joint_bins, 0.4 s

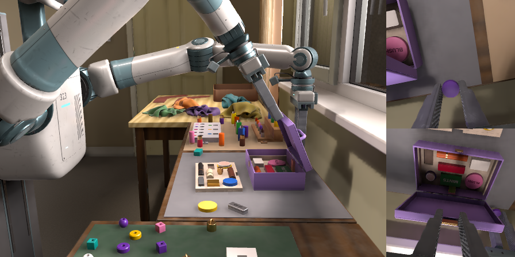R joints 132 10 -122 98 99 -61 84, 679 -9 909, 50 -2 -87, 4 100 0, 29. L joints 104 11 -113 48 113 -85 27, 791 137 788, 0 0 -100, 10 100 0, 30. Torso joints 453. Base. Camera 466 -917 1091, -1 97 -23, 100 1 -2

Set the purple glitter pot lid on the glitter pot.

100 114 142 43 168 90 54 48 132 140 125 147 127 132 132 48 128 128 128 128
